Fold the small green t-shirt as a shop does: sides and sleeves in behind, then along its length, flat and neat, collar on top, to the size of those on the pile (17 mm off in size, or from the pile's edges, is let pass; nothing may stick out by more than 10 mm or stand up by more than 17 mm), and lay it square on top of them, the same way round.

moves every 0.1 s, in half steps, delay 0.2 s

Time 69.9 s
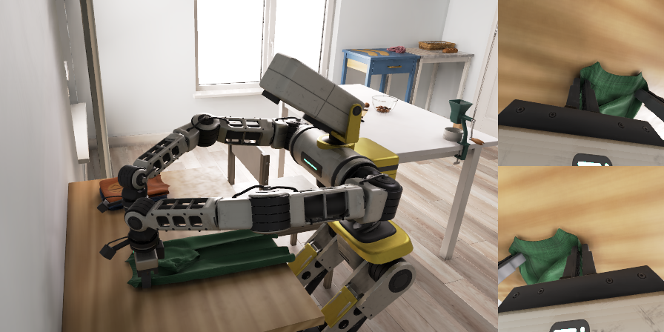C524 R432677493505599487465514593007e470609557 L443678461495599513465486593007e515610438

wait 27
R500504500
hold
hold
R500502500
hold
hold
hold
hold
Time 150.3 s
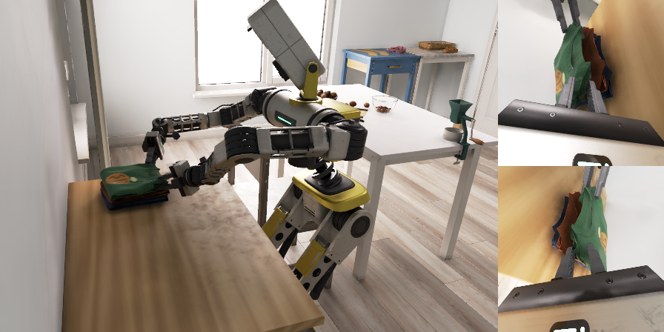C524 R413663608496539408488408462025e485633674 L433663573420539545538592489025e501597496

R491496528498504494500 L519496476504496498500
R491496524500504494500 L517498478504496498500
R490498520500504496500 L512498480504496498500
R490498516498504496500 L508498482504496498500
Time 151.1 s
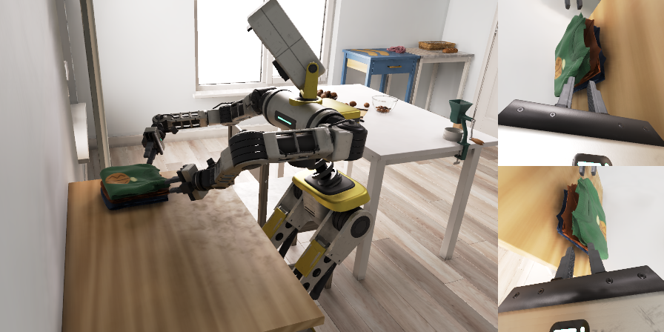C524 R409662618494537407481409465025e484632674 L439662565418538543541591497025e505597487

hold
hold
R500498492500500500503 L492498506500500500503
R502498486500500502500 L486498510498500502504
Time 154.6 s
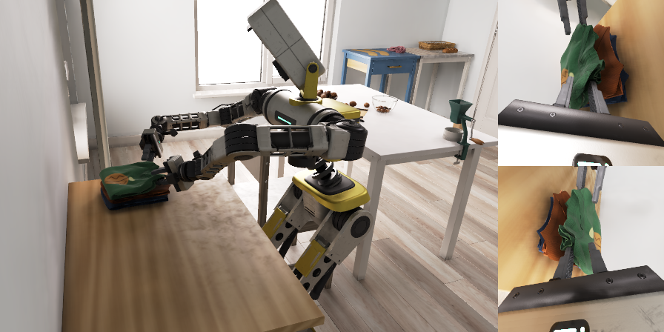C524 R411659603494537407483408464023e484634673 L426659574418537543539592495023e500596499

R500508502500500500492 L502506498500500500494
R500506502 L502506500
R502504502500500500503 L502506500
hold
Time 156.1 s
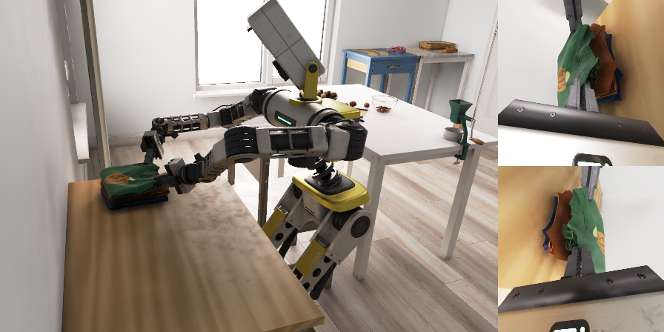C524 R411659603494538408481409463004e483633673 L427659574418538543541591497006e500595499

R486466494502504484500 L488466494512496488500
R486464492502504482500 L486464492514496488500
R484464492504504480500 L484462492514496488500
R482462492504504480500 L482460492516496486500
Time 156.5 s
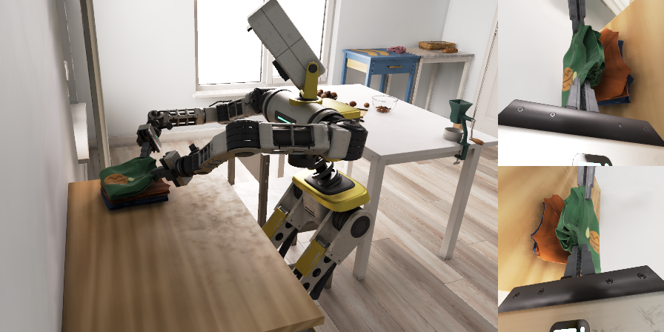C524 R409652602496540409469412463004e479629673 L425652572421541545548587506006e501590497

R480458492502506480490 L482458490516496486500
R480458490503506478500 L482458488516494486500
R482456490505506476500 L482456490516494484500
R480454490505506476500 L480456490518494484500
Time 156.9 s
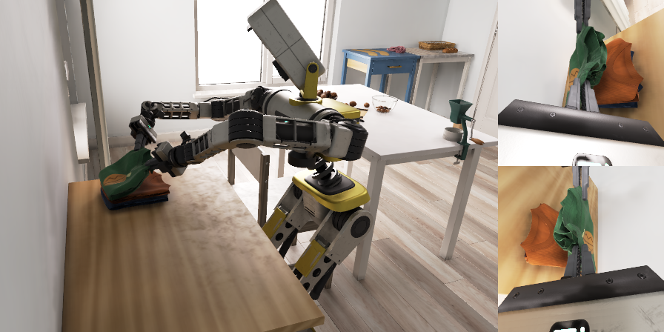C524 R405643600500543410455420462004e473625669 L421644570423543547557580518006e503583496

R482454490505506476500 L482454490518494484500
R482454490505506476500 L482452490518494482500
R484452492503506474500 L484452492520494482500
R486450492503506474500 L486450494520494482500
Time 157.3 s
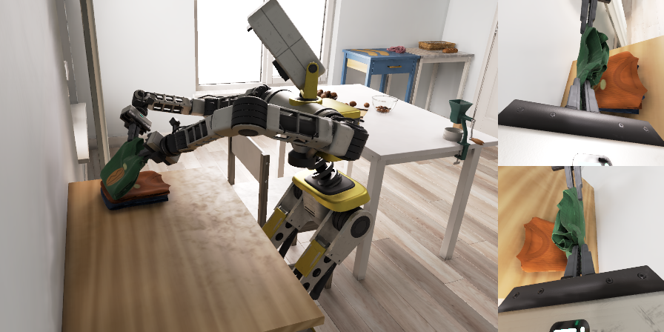C524 R401633597504546411439431461004e466622664 L417633568427546550565570531006e505574498

R488450492505506474500 L490450494520494482500
R492448496505506474500 L492448496520494482500
R496446498505506474500 L496448498520494482500
R498446498505506472500 L498446500520494482500
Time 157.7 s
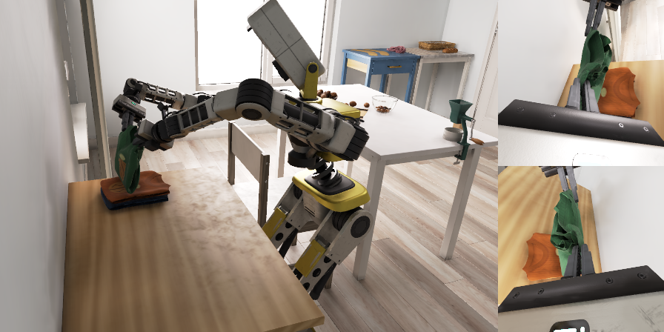C524 R398622596510547412425446463004e459618657 L414622566431547554571554544006e508565502

R500446500505506472500 L500444500520494482500
R504450502505506476500 L504450502518494482500
R504470502502504486500 L504468502512496488500
hold
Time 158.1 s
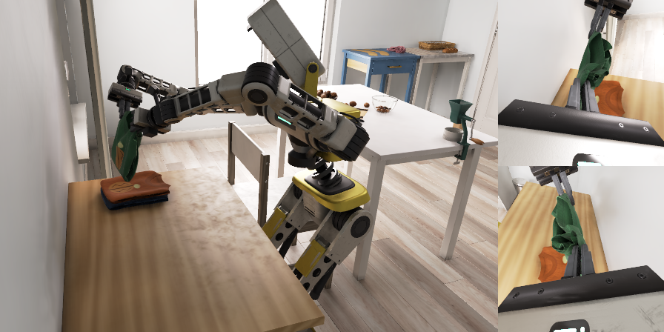C524 R397610596515548414414464465004e455611652 L414610566434548559575537555005e512557508

R498500498500500498500
hold
hold
hold
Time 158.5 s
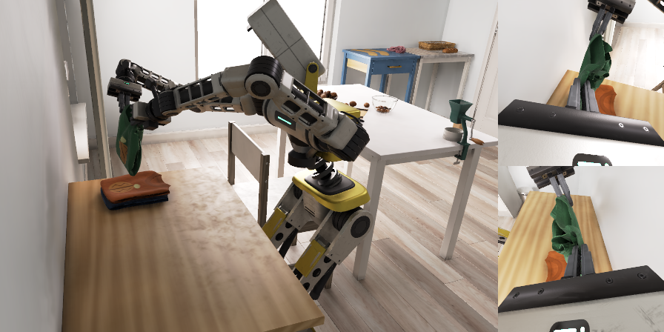C524 R398608596517548414412468465004e454611652 L414608567435548560576532557005e512556508

hold
hold
hold
hold
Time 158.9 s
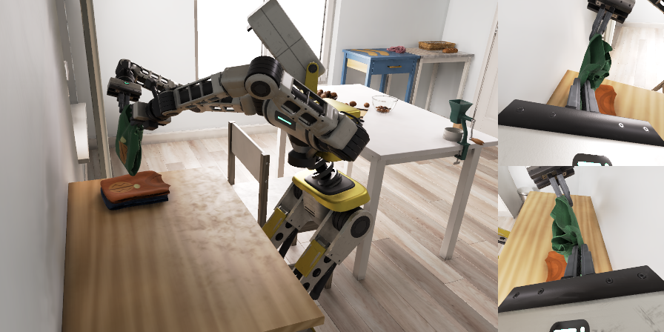C524 R398608596516548414412468465004e454611652 L414608566435548560576532557005e512556508

hold
hold
hold
hold
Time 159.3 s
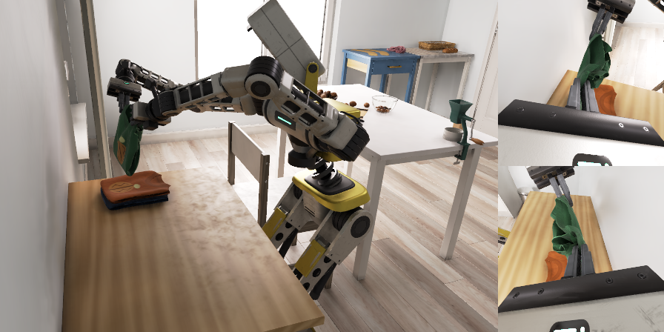C524 R398608596516548414412468465004e454611652 L414608566435548559576532557005e512556508

hold
B504500500
B515500500
B529500500
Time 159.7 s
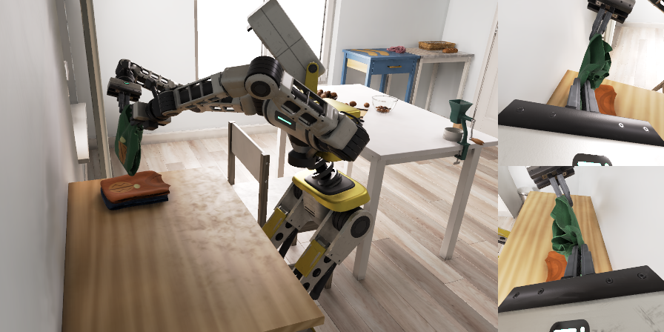C524 R398608596516548414412468465004e454611651 L414608566435548559576532557005e512556508

B536500500
B532500500
B518500499
hold
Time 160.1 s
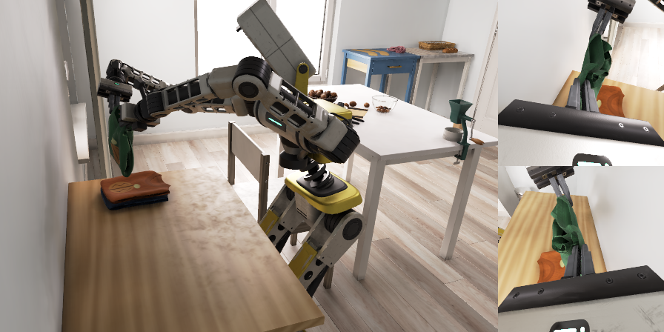C524 R386608590517548414412468465004e442611645 L403608560435548560576532557005e500556502

hold
hold
R500502500
hold
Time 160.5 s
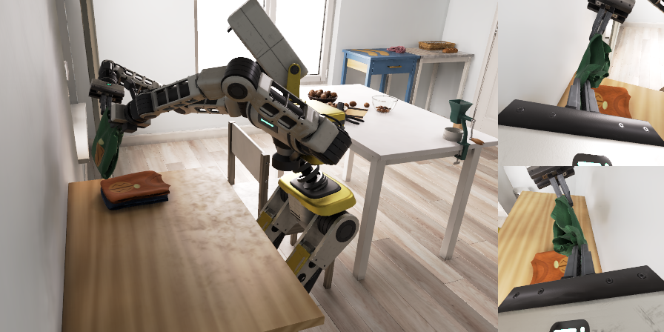C524 R385608589516548414412468465004e441611645 L401608560435548560576532556005e499556501

hold
hold
hold
hold
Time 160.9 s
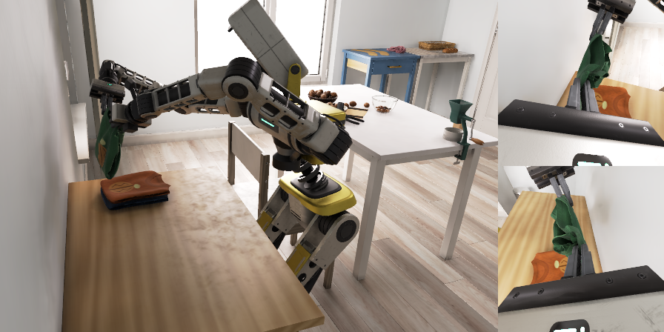C524 R385608589516548414412468465004e441611645 L401608560435548560576532556005e499556501

R514500492500500498500 L514500494
R530502485500498496500 L530502487502502498500
R538502483500498496500 L538502481504502496500
R540502483500498496500 L538504479504502496500
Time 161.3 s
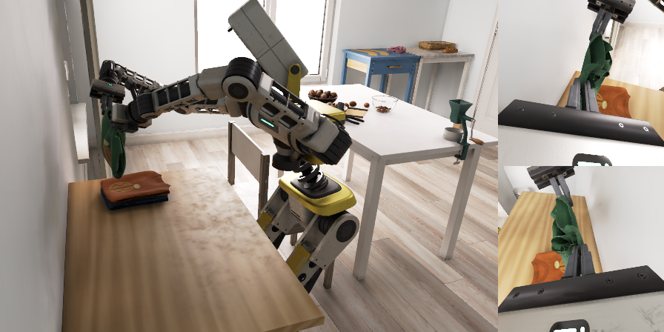C524 R387608588517548414412469465004e443612647 L403608559436548560576532556005e500555498

R542504481502498496500 L542504481504502496500
R543504477502498496500 L544504479504502496500
R545504477500498494500 L547506477502504496500
R547506475500496494500 L547508475502504496500
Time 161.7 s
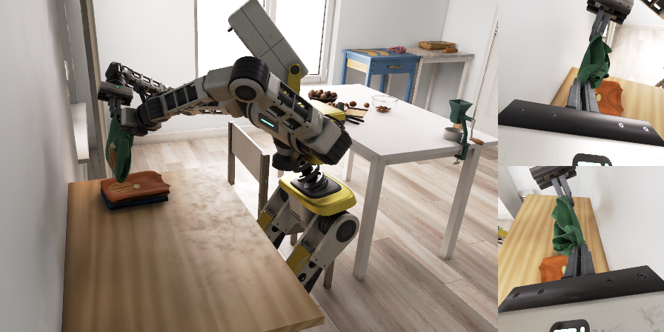C524 R396609583519548415411471464004e447615652 L412609554438548562578528556005e505554488

R549508475502496494500 L549508473504502496500
R551508473502496494500 L551510471506502496500
R551510471500498494500 L551510471504504494500
R551512469500498492500 L551512469504504494500
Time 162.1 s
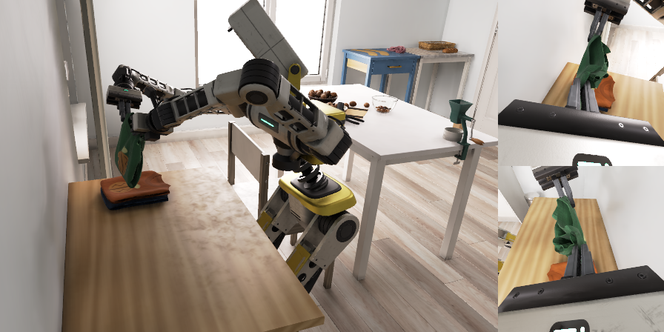C524 R406610578523548416411475461004e450616657 L423610548440547564579525555005e512554476

R551512469502496492500 L551512469504502494500
R553512467502496494500 L551514467506502494500
R551514465502496494500 L551514465506504494500e539504463
R549516465500496492500 L551516463504504494500
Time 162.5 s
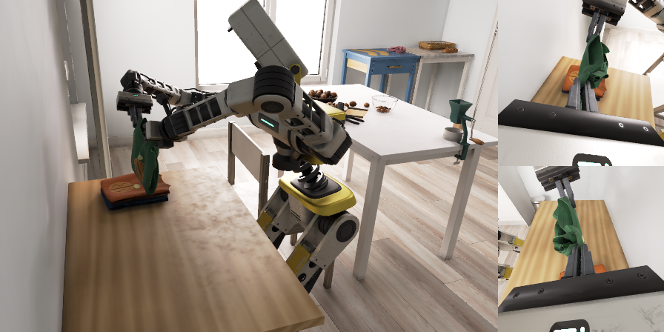C524 R418613571528548417411480459004e453616660 L434613542443547567581520555005e520555467

R549516463500496492500 L549516463504504494500
R549518461502498492500 L549518461504504494500
R549520457504498494500 L549522457504502494500
R551522453504498494500 L551524453504502494500
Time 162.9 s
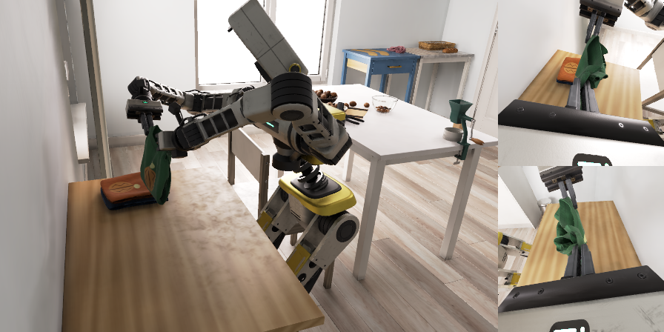C524 R429616563532547418411485457004e453618659 L445616533447547571584515553005e529557459

R553524449502498492500 L553526451504502492500
R553528449502498492500 L553528449504502492500
R551530449504498494500 L551530449504502492500
R551532449504500494500 L551534449504502492500e553532467
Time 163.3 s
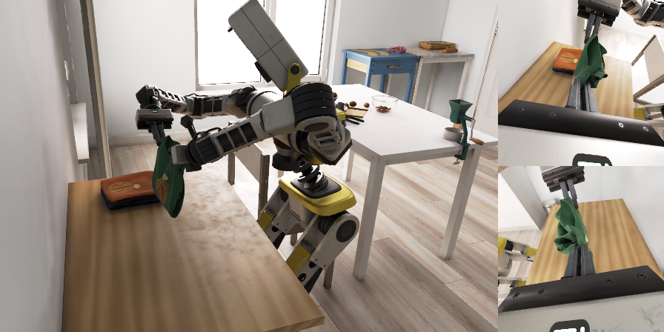C524 R440622552536547419411491455004e452622655 L457622523450547573585509552005e540560452

R547534453502500492500 L547536453504502492500e555550461
R541534457502498492500 L541536455504502494500e551554465
R535534463504498492500 L533534461504502494500e543550473
R529534469504498492500 L527534467504502492500e530544481
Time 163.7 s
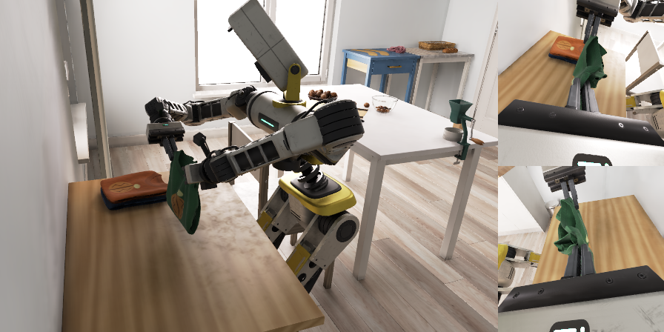C524 R451629541539547421411497454004e449628649 L467629512453547575586503551005e552569444

R519536474504500492500 L519534476504500490500e516536486
R506534480506502490500 L508534482504498488500e504530490
R494534484510506486500 L494534484506494484500e490526492
R482536484512510482500 L480534482508490480500e476522495
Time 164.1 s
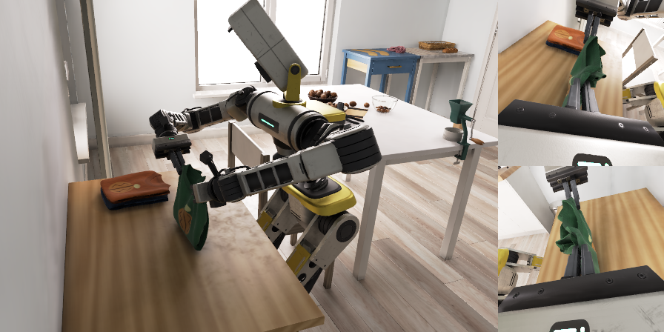C524 R457637534543547423412504454004e448632644 L473637505457547577586496551005e556578441

R468536481512510480500 L468534481510490478500e468526495
R458534479512510482500 L460534479510490480500e460532497
R453532477514512482500 L453536475508490480500e456530499
R451534477514512482500 L451534475508488480500e456534501
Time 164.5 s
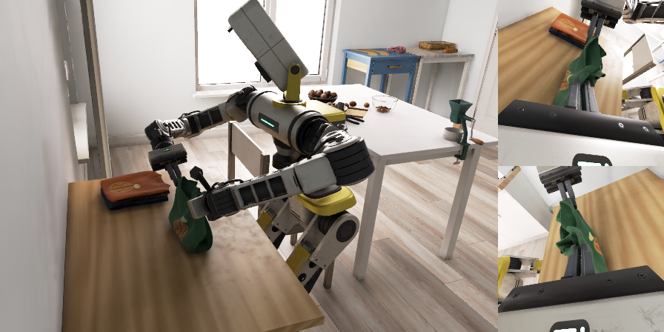C524 R452645530544548424410520460004e447635638 L468644501459548577581480556005e550584440

R451534477512510482500 L451532477508488480500e462538501
R455532477512510482500 L455532477508490480500e464536503
R458530479512512484500 L458530479506490480500e460528507
R462528479512512484500 L460528479506488480500e458514511
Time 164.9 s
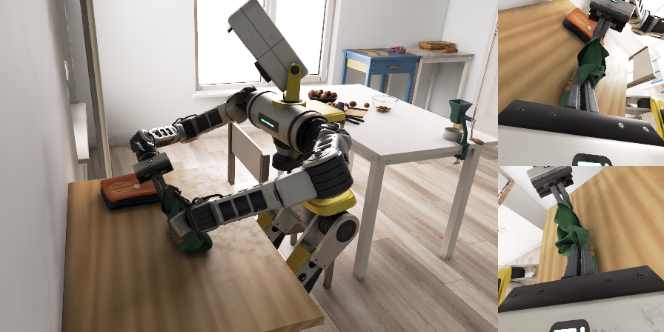C524 R441652525545550426411536470004e445637630 L457652496460549577572465560005e540592440

R464526479512510486500 L464526481506488482500
R464526481512510486500 L466526481504490482500
R466526483514510486500 L466526481504490482500
R468522483512510486500 L468524481504490482500
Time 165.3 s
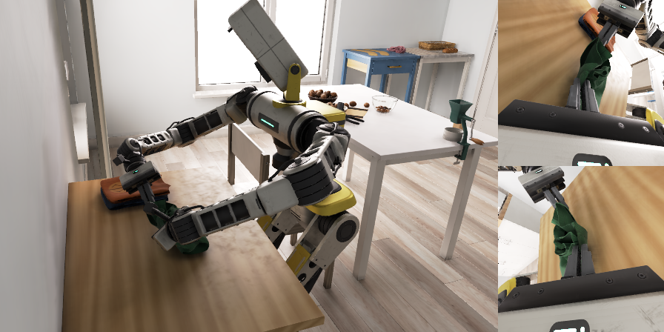C524 R432658521545551427414548481004e443637622 L449658491461551577561452563005e531595443

R470522481512510488500 L470522483504490484500
R470522483512510488500 L470520483504490484500
R472520485510510488500e498496482 L472520483504490484500e474524513
R472518485508508488500e495492468 L472518485504492486500
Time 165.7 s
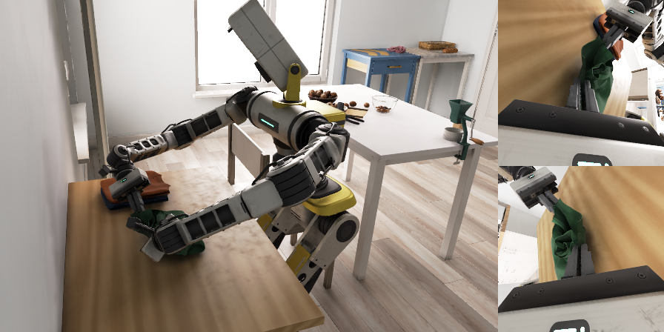C524 R426663517545554429419558492004e441636615 L442663488463554576549442565005e524598446

R474516485510506490500 L474518487504492488500
R476514485510508492500 L476516487504492488500
R478516488508508492500 L478516488502492488500
R480512490506506492500 L480512490502494490500
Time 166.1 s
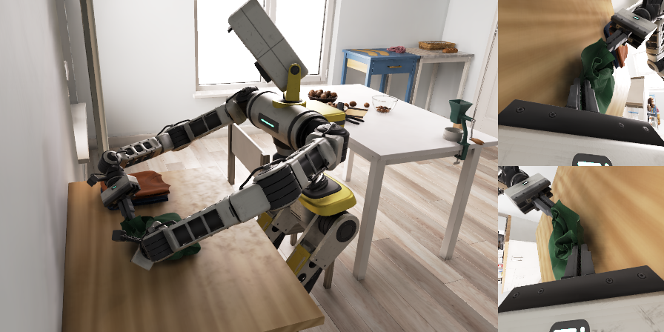C524 R420667514545555430424565502004e440635607 L436667484464555575539435566005e518602450

R488508494 L488506494502496494500
hold
hold
hold
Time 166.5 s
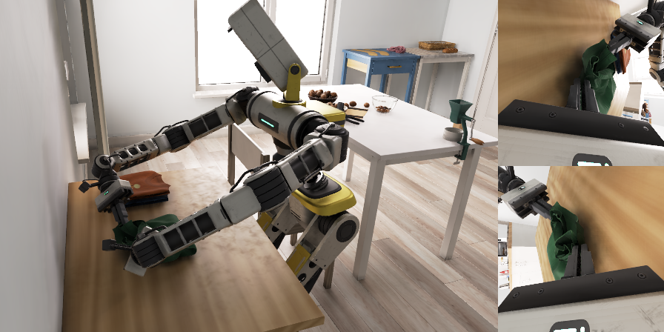C524 R416670512545556431427568507004e440634603 L433669482465556575532432566005e515604452

hold
E503501
E521507
E551515
E580524
E592527
